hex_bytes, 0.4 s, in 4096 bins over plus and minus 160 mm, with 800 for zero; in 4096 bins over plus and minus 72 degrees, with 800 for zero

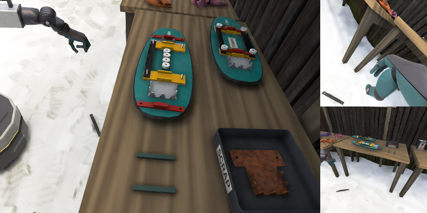R -368 651 979, 1 100 0, 89 0 45, 31, tips 15 24 122, 24 71 123, 6 71 123, -9 32 79, -18 32 70. Base. Camera 1338, 8 73 68, 99 -10 0

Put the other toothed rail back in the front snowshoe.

7FD7FB9D3800800800AA0800800800800800800800800800800800800800800800800800800
